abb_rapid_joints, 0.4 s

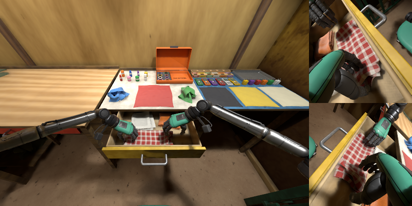R joints 60 48 -65 95 95 -62 -56, 477 -107 765, 0 2 -100, 0 100 2, 67, tips 15 6 124, 21 87 126, 4 88 125, -13 88 121, -28 90 109. L joints 72 51 -88 90 104 -52 -64, 476 156 704, 0 6 -100, 0 100 6, 45, tips 15 -16 125, 21 -76 126, 4 -76 126, -12 -76 121, -28 -77 109. Torso joints 205. Base. Head 0 32. Camera 165 0 1261, 75 0 -66, 0 -100 0
T_ROB_R: MoveAbsJ [60.4,47.6,-65.4,95.4,95.0,-61.6,-56.2], vmax, fine, tool0;
T_ROB_R: g_MoveTo 66.6;
T_ROB_R: Set_thumb [14.8,6.0,124.3];
T_ROB_R: Set_index [21.2,87.4,125.8];
T_ROB_R: Set_middle [4.4,87.7,125.3];
T_ROB_R: Set_ring [-12.7,88.0,121.5];
T_ROB_R: Set_little [-28.0,90.2,108.9];
T_ROB_L: MoveAbsJ [71.9,50.9,-87.9,89.5,103.8,-51.6,-64.4], vmax, fine, tool0;
T_ROB_L: g_MoveTo 45.1;
T_ROB_L: Set_thumb [14.8,-16.3,124.6];
T_ROB_L: Set_index [20.9,-76.4,125.7];
T_ROB_L: Set_middle [4.1,-76.4,125.5];
T_ROB_L: Set_ring [-12.4,-75.8,121.3];
T_ROB_L: Set_little [-27.7,-77.3,109.5];
Set_torso [205.3];
Set_base [0.0,0.0,0.0];
Set_head [0.1,31.6];

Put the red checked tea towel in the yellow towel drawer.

T_ROB_R: MoveAbsJ [60.4,47.5,-65.4,95.3,95.0,-61.6,-56.2], vmax, fine, tool0;
T_ROB_R: g_MoveTo 66.9;
T_ROB_R: Set_thumb [14.6,5.7,124.3];
T_ROB_R: Set_index [21.1,86.9,125.4];
T_ROB_R: Set_middle [4.4,87.5,125.3];
T_ROB_R: Set_ring [-12.7,88.2,121.5];
T_ROB_R: Set_little [-27.9,90.3,109.3];
T_ROB_L: MoveAbsJ [75.2,50.1,-90.7,91.3,96.4,-54.2,-56.6], vmax, fine, tool0;
T_ROB_L: g_MoveTo 42.4;
T_ROB_L: Set_thumb [14.8,-17.3,124.7];
T_ROB_L: Set_index [20.9,-75.4,125.7];
T_ROB_L: Set_middle [4.1,-75.4,125.5];
T_ROB_L: Set_ring [-12.4,-76.8,121.3];
T_ROB_L: Set_little [-27.7,-78.3,109.5];
Set_base [0.0,0.1,0.0];
Set_head [0.0,31.7];
